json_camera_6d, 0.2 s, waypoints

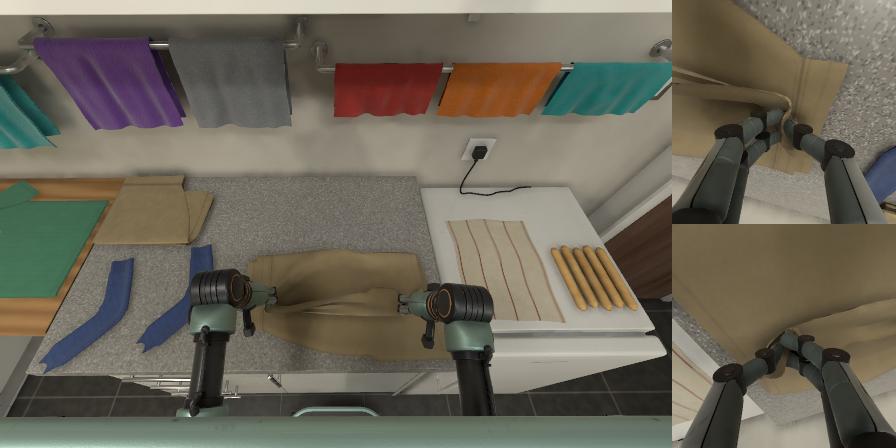R 181 202 733, -15 28 95, -97 -20 -9, 0, tips 0 -6 145, 12 5 147, -12 5 145. L -179 190 750, 12 32 94, -98 21 6, 0, tips 0 7 145, 12 -9 148, -12 -5 147. Base. Head 0 54. Camera 909, 0 -58 -81
{"right": {"position": [0.181, 0.202, 0.733], "rotation": [-0.167, 0.940, -0.299, -0.975, -0.203, -0.094], "gripper": 0.000, "thumb": [0.000, -0.006, 0.145], "index": [0.012, 0.005, 0.147], "middle": [-0.012, 0.005, 0.145]}, "left": {"position": [-0.179, 0.190, 0.750], "rotation": [0.174, 0.925, -0.337, -0.977, 0.206, 0.060], "gripper": 0.000, "thumb": [0.000, 0.007, 0.145], "index": [0.012, -0.009, 0.148], "middle": [-0.012, -0.005, 0.147]}, "base": [0.000, 0.000, 0.000], "head": [-0.002, 0.949]}

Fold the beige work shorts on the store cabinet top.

{"right": {"position": [0.183, 0.213, 0.740], "rotation": [-0.150, 0.940, -0.306, -0.979, -0.185, -0.090], "gripper": 0.000, "thumb": [0.000, 0.021, 0.127], "index": [0.012, -0.020, 0.133], "middle": [-0.012, -0.016, 0.134]}, "left": {"position": [-0.180, 0.196, 0.754], "rotation": [0.160, 0.930, -0.330, -0.980, 0.191, 0.062], "gripper": 0.000, "thumb": [0.000, -0.023, 0.125], "index": [0.012, 0.019, 0.133], "middle": [-0.012, 0.019, 0.133]}, "base": [0.000, 0.000, 0.000], "head": [-0.002, 0.949]}
